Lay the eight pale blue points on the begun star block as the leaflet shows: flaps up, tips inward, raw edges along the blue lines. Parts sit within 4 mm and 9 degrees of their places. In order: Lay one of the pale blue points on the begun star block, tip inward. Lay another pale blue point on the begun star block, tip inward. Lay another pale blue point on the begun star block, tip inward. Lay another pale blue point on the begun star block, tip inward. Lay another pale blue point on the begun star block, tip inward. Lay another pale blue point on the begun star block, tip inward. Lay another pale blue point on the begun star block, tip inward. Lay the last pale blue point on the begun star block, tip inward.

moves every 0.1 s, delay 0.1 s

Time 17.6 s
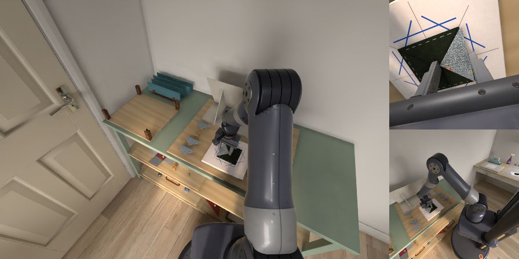C549 R541683374500600500415501553050e542557324 E505549

hold
R500498499
R500496500
R498495501501498501500
R496496502501497500500
R495498502500497500500
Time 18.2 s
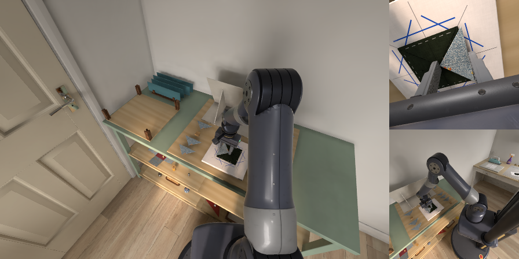C549 R540682374500600500414500551050e542556323 E505549

R496499502
R498500501500499500500
R500500500500499500500
hold
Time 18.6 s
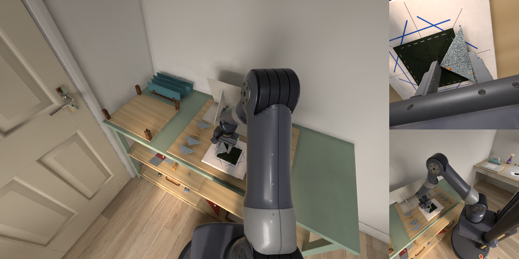C549 R538682375500600500413500549050e541557324 E505549

hold
hold
R500499499
R500498499
R500498498
